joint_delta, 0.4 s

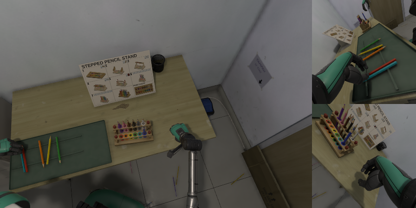R joints 48 36 -35 77 65 -66 -37, 607 -219 899, 10 -7 -99, 62 78 1, 24, tips 15 27 124, 21 66 125, 4 66 126, -13 67 122, -28 69 110. L joints -45 55 40 71 -56 76 80, 223 571 807, 10 -20 -98, -71 67 -21, 11, tips 15 -34 125, 23 -60 125, 6 -60 125, -10 -40 66, -21 -39 60. Torso joints 295. Base. Camera 271 -228 1937, 41 16 -90, 37 -93 1

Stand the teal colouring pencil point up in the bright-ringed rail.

R500500500500500500500501t500500500i500500500r500499500l500500500 L506505494485502505495501t500501499i500500500m500499500r500500500l500500500 B500500500
